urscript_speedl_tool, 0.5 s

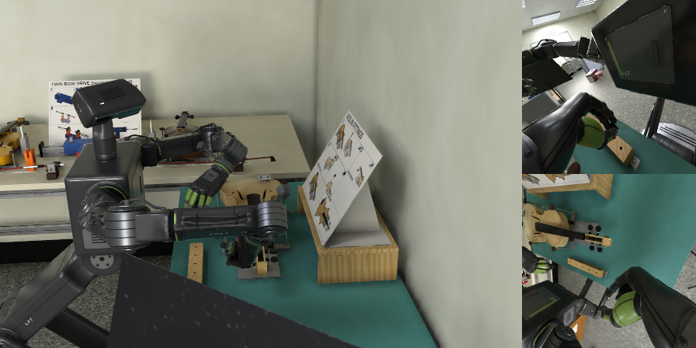R -104 689 1280, -81 19 55, 38 89 24, 8, tips 15 30 124, 15 64 125, 7 44 74, -10 40 66, -21 39 59. L -218 793 1663, -35 93 -11, 43 26 86, 3, tips 16 -38 124, 24 -58 125, 6 -54 125, -10 -43 56, -22 -41 51. Base. Camera 931, -1 38 93, 100 2 0

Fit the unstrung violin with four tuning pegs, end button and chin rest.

speedl(in_tool([0.000, 0.000, 0.000, 0.00, 0.00, 0.00]), a=5) # right
rq_move(232) # right
set_thumb([0.000, 0.000, 0.000]) # right
set_index([0.000, 0.000, 0.000]) # right
set_middle([0.000, 0.000, 0.000]) # right
set_ring([0.000, 0.000, 0.000]) # right
set_little([0.000, 0.000, 0.000]) # right
speedl(in_tool([0.096, 0.139, -0.041, 0.56, 0.48, -0.88]), a=5) # left
rq_move(255) # left
set_thumb([0.000, 0.000, 0.000]) # left
set_index([0.000, 0.000, 0.000]) # left
set_middle([0.000, 0.000, 0.000]) # left
set_ring([0.000, 0.000, 0.000]) # left
set_little([0.000, 0.000, 0.000]) # left
set_base([0.000, 0.000, 0.000])
